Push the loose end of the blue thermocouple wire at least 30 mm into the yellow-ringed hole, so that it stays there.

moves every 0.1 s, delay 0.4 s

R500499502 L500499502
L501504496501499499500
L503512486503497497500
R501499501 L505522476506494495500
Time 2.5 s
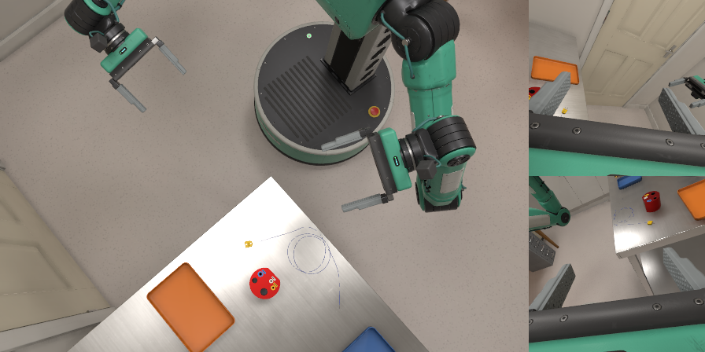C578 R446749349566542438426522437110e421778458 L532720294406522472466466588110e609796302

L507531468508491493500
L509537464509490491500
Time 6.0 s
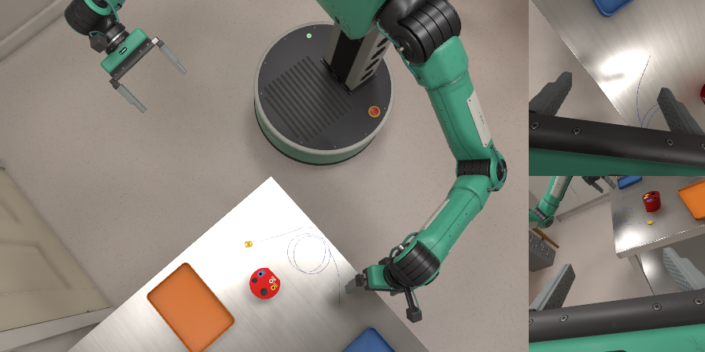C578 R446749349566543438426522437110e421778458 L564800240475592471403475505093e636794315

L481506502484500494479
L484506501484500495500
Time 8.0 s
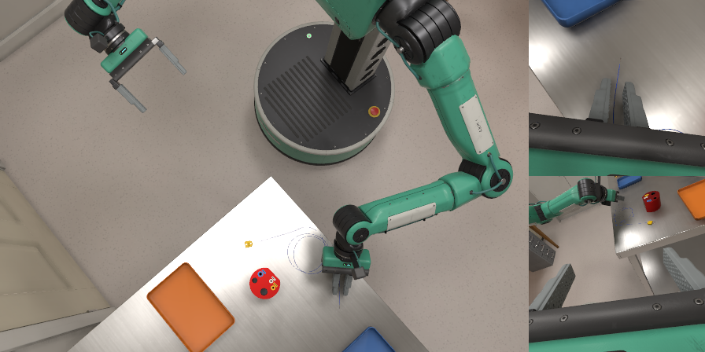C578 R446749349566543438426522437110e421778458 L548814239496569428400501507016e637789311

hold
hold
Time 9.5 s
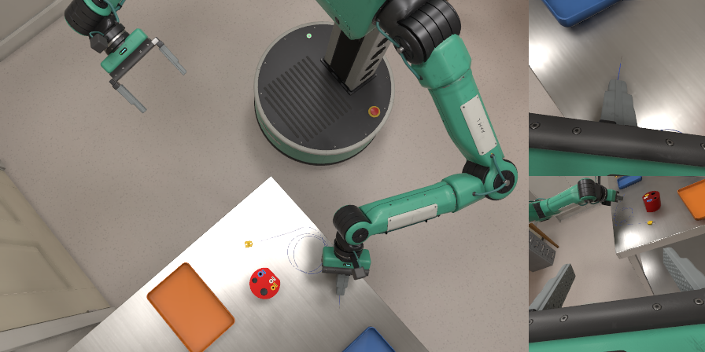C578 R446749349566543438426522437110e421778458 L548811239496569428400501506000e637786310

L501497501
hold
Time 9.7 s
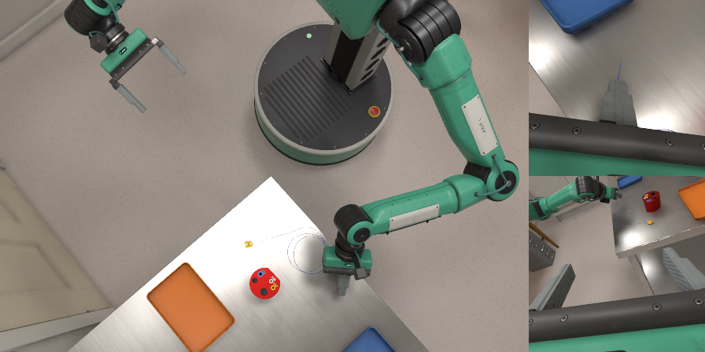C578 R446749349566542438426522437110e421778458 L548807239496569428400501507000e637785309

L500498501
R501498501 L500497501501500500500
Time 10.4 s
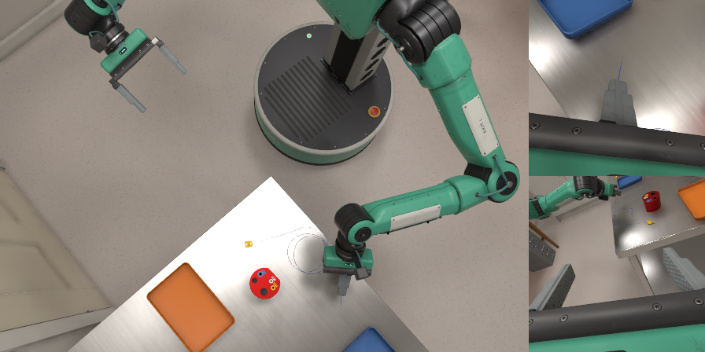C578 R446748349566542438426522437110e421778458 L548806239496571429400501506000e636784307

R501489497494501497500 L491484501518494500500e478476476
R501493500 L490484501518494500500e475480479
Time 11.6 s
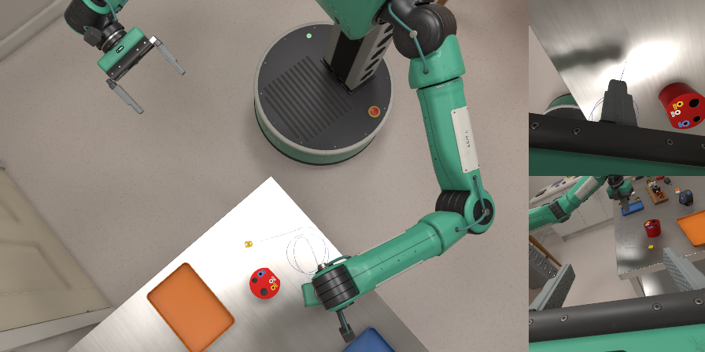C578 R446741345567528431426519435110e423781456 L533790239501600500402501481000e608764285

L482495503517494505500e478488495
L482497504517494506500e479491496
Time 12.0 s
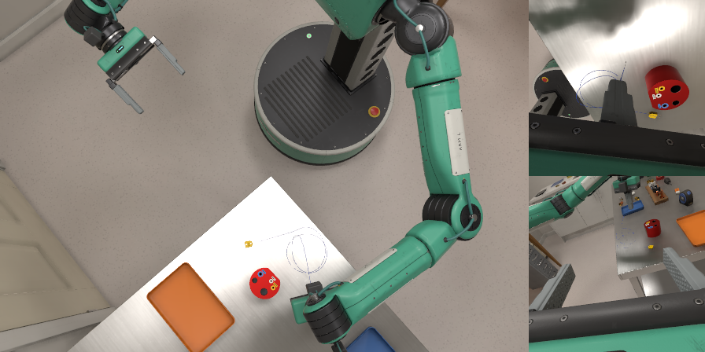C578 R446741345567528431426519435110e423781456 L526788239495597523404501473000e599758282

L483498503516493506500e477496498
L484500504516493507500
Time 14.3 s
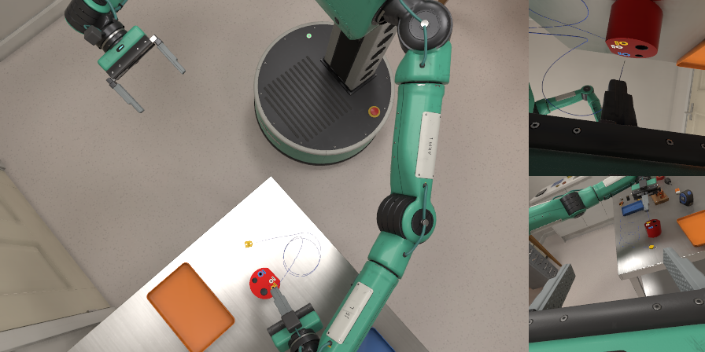C578 R446741346567528431426519435110e423781456 L506790242458553574414501449000e577760282

hold
hold
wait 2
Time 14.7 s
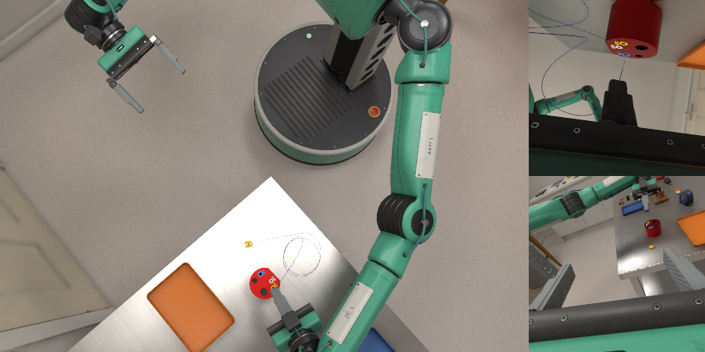C578 R446741346567528431426519435110e423781456 L506790242458553574414501449000e577760282

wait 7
L503501501498500497500
L505503500496500494500
L505504500495500493500
L504504500494500492500
L502503501495500493500
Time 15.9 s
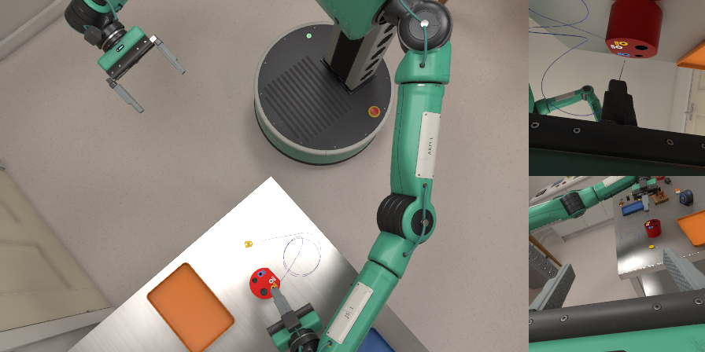C578 R446741346567528431426519435110e423781456 L506790241459554573414502449000e578759281

L500501502497500496500
hold
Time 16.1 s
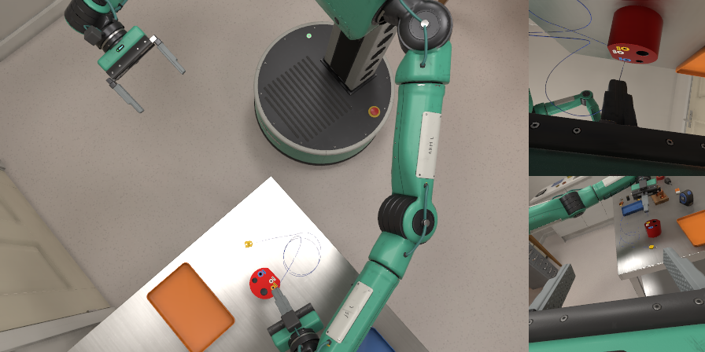C578 R446741346567528431426519435110e423781456 L507792241462560571414506449000e578759281

hold
hold
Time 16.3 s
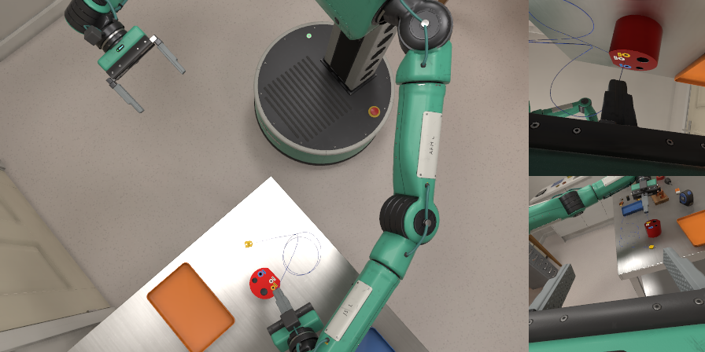C578 R446741346567528431426519435110e423781456 L508792241465563569414508449000e579758281

hold
hold
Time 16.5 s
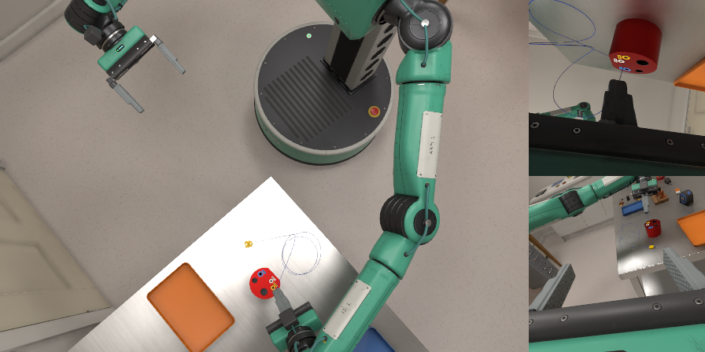C578 R446741346567528431426519435110e423781456 L507793241466564568415509449000e579758281

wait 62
L500501503
L500503503
L500504503
L500504502
L499505503
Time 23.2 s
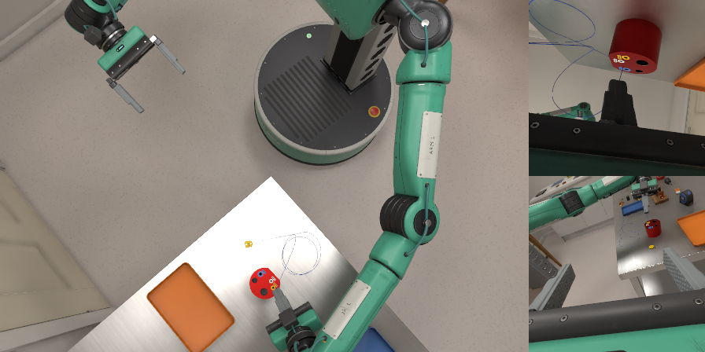C578 R446741346567528431426519435110e423781456 L507793241466564568415509449000e579758281

L499507503499500499500
L499508503493500497500
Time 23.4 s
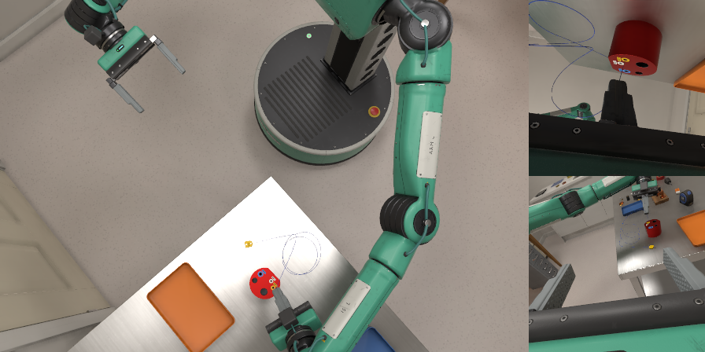C578 R446741346567528431426519435110e423781456 L507794241466564568414509449000e579759281

L499507503487501494500
L500506503484501493500
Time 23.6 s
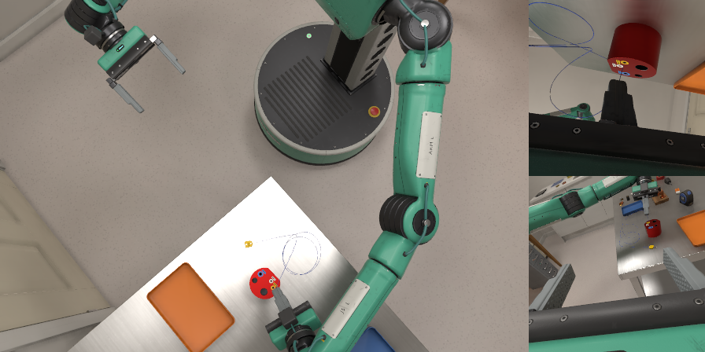C578 R446741346567528431426519435110e423781456 L507795241466564568415509449000e578759281

L499506503484501493500
L499506503484501492500
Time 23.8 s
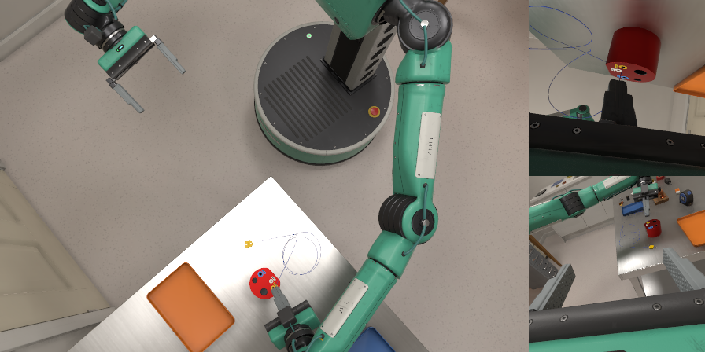C578 R446741345567528431426519435110e423781456 L506798241468570564415508448000e580760281

L499505502484501492500
L499504502485501493500
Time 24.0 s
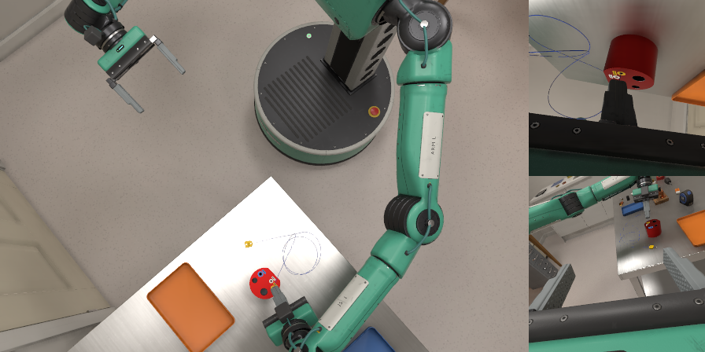C578 R446741346567528431426519435110e423781456 L506800242473579556415507448000e583759281

L500502502486501494500
L500500502491501496500
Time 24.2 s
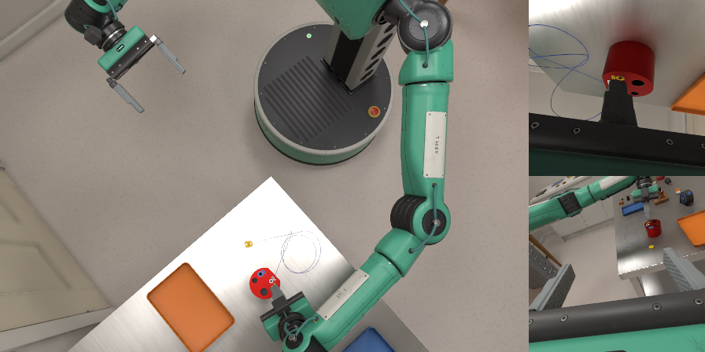C578 R446741346567528431426519435110e423781456 L506801242478586546415506448000e586758281

hold
L500499501499500500500
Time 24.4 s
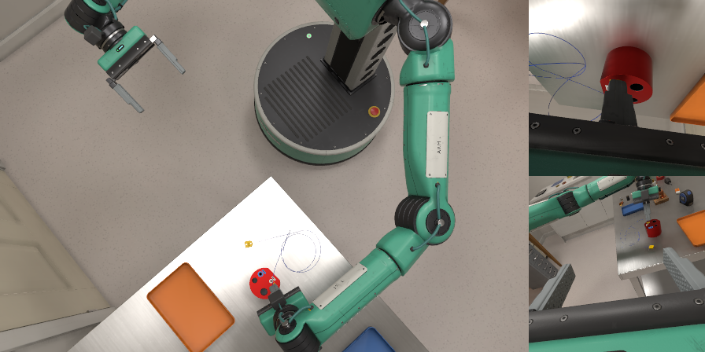C578 R446741346567528431426519435110e423781456 L506802242483592537415505448000e587758281

hold
hold
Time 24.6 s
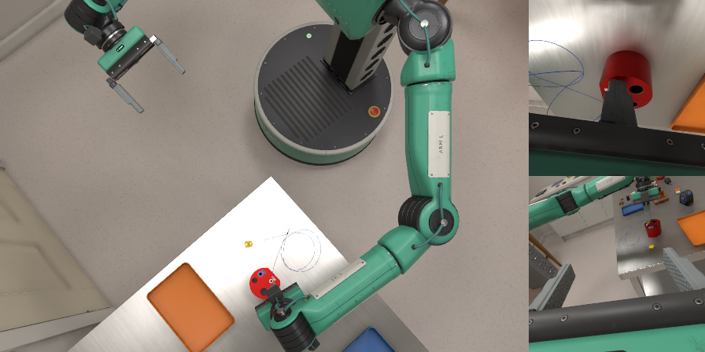C578 R446741346567528431426519435110e423781456 L506802242486594532414505448000e589757281

hold
hold
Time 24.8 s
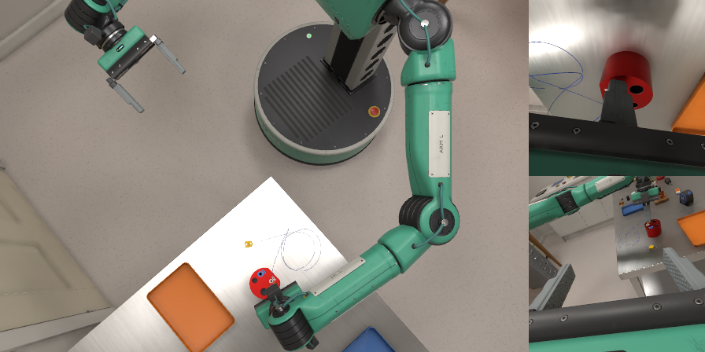C578 R446741345567528431426519435110e423781456 L506803242486594531414504448000e589757281

hold
hold
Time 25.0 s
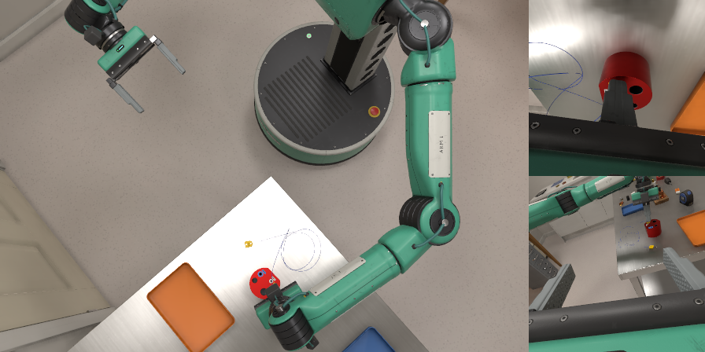C578 R446741346567528431426519435110e423781456 L506803242486594531414504448000e589757280

L500499502500500500540
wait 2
L501498501
hold
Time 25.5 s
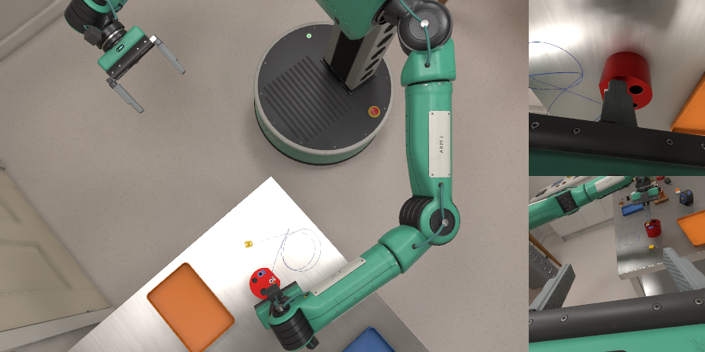C578 R446741346567528431426519435110e423781456 L506803242486594531414504448000e589757281

hold
L501498500500500500506
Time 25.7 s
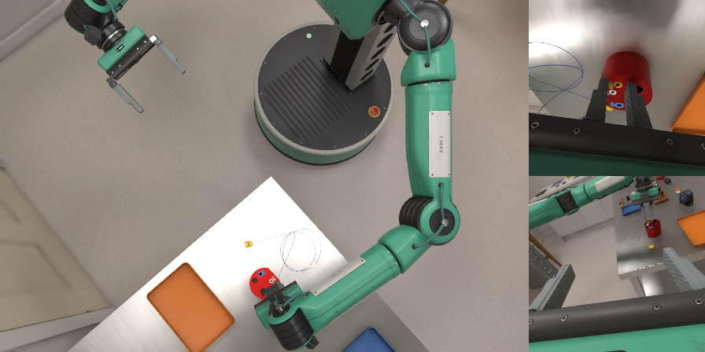C578 R446741346567528431426519435110e423781456 L506803242486594531414504448040e589757281

L504496495
L507492490500500500515
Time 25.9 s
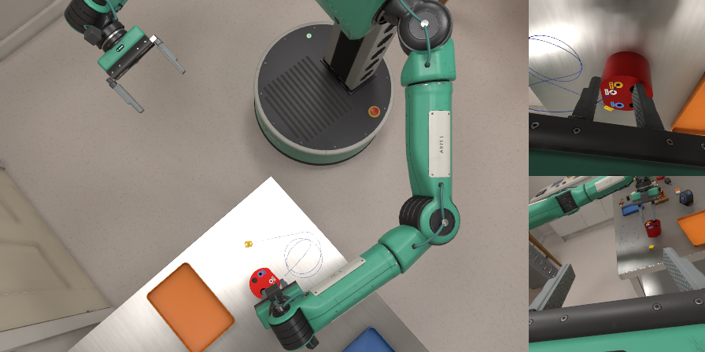C578 R446741346567528431426519435110e423781456 L506803242486594531414504448040e589757281

L510487485
L511481482500500501511
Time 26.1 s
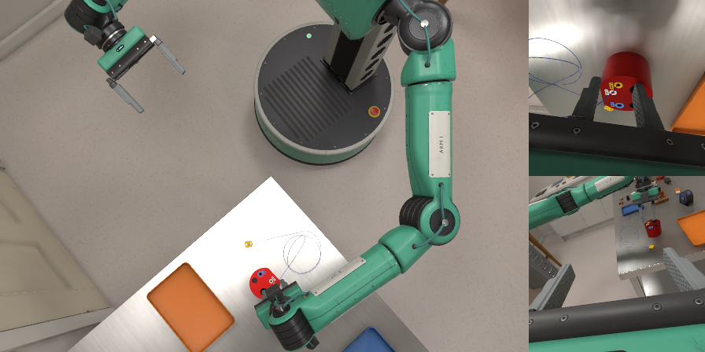C578 R446741346567528431426519435110e423781456 L506802242486594532414504449046e589757281

L511473481500500502500
L511468482500500502509
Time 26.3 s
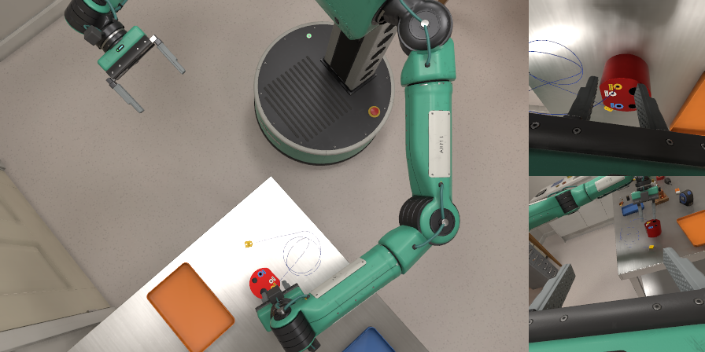C578 R446741346567528431426519435110e423781456 L507801240486594532414504448056e588756280

L511464483500500502500
L509466486500500502504
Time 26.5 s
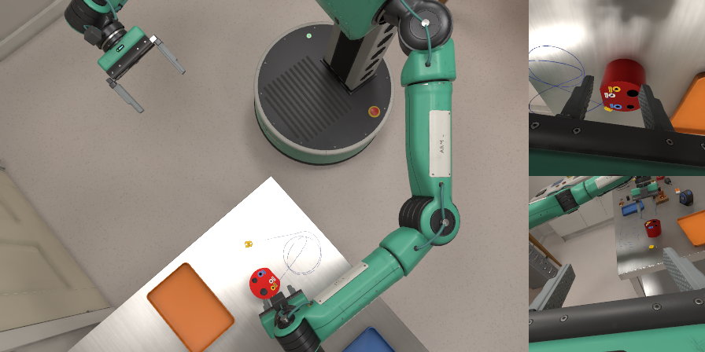C578 R446741346567528431426519435110e423781456 L510798235485594532414504448067e588754280

L506473491
L503482495500500501500
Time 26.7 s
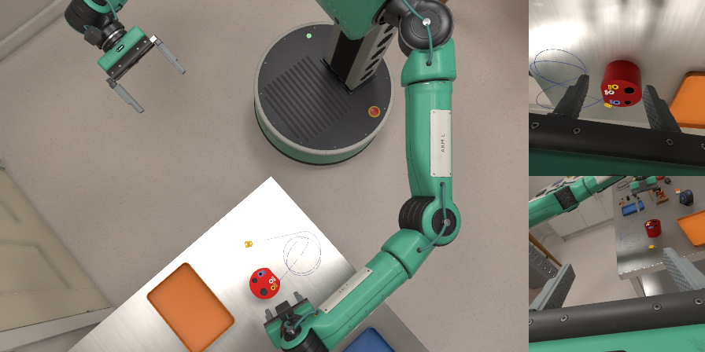C578 R446741346567528431426519435110e423781456 L512791231483593532414503448076e587751279

hold
L501497501
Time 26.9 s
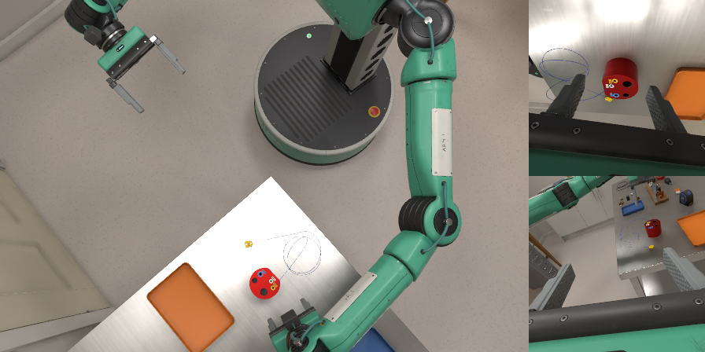C578 R446741346567528431426519435110e423781456 L514784228482593532414501448080e586748279

hold
hold
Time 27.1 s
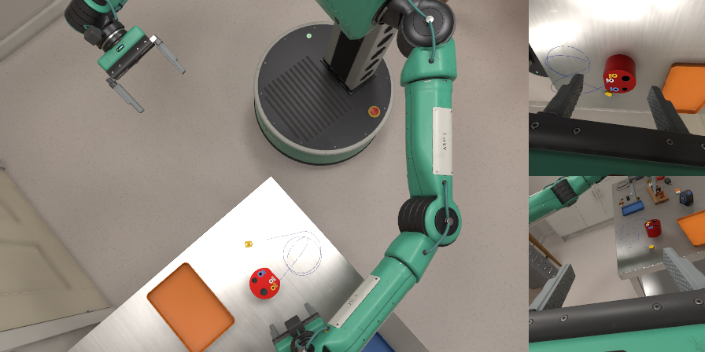C578 R446741346567528431426519435110e423781456 L515780226481593533414501449080e585746279

hold
hold
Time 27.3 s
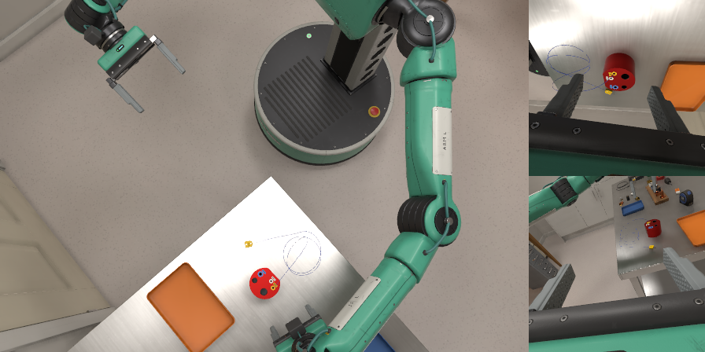C578 R446741346567528431426519435110e423781456 L515780226481593533414501449080e585746279

hold
hold
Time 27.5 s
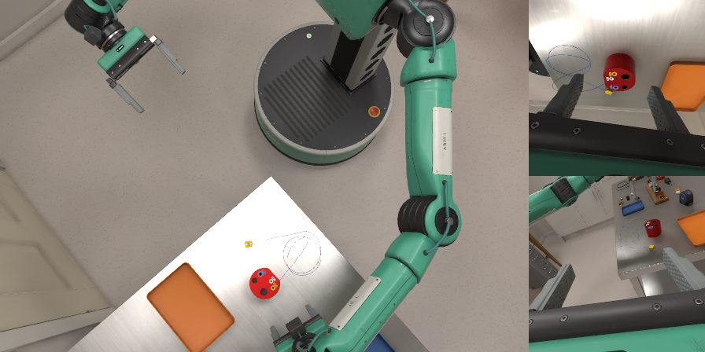C578 R446741346567528431426519435110e423781456 L515780226481593533414501449080e585746279

hold
hold
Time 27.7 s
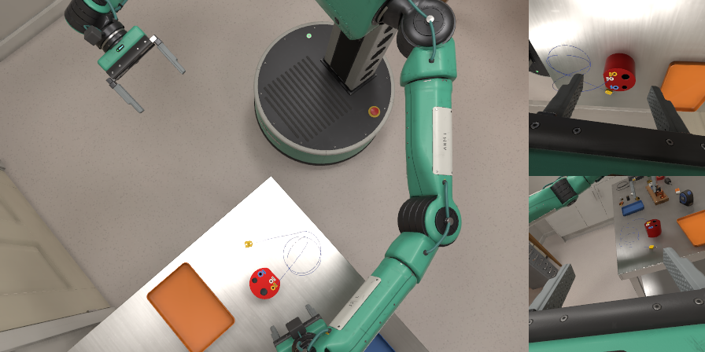C578 R446741346567528431426519435110e423781456 L515780226481593533414501449080e585746279

hold
hold
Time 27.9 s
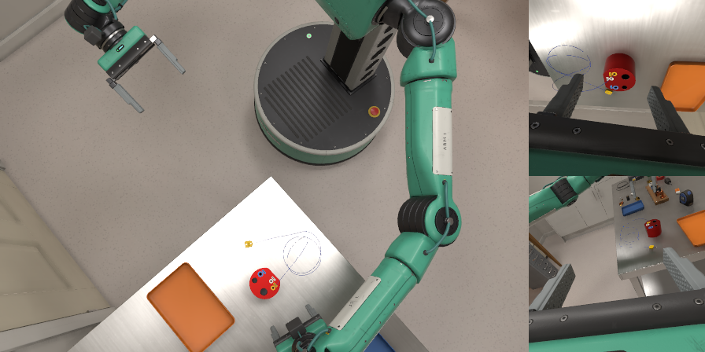C578 R446741346567528431426519435110e423781456 L515780226481593533414501449080e585746279

done
